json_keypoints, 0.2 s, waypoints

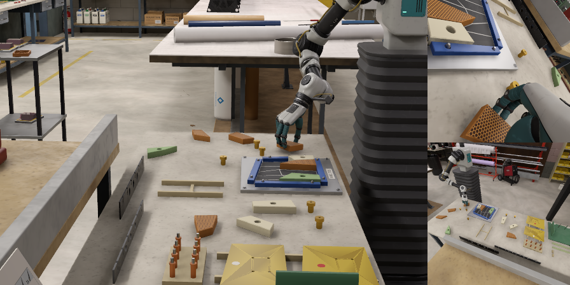R 216 -437 813, -7 -6 -100, 66 -75 0, 45, tips 15 15 124, 24 76 126, 6 74 126, -9 40 64, -22 39 58. Base. Camera 2615 -599 1473, -96 -4 -27, -5 100 1
{"arm": {"points": [223.6, -430.3, 932.7, 194.2, -412.7, 813.2, 237.0, -461.1, 813.1], "thumb": [15.0, 15.4, 124.4], "index": [24.1, 75.7, 126.0], "middle": [5.8, 74.2, 125.7], "ring": [-9.5, 39.9, 64.2], "little": [-21.6, 39.0, 58.3]}, "base": [0.0, 0.0, 0.000]}

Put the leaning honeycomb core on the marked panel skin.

{"arm": {"points": [249.1, -436.5, 960.7, 219.2, -422.7, 841.2, 264.7, -464.9, 841.0], "thumb": [15.1, 17.0, 124.4], "index": [24.0, 74.5, 125.9], "middle": [5.8, 73.9, 125.6], "ring": [-9.5, 40.0, 64.4], "little": [-20.9, 39.1, 58.9]}, "base": [0.2, 0.1, 0.000]}
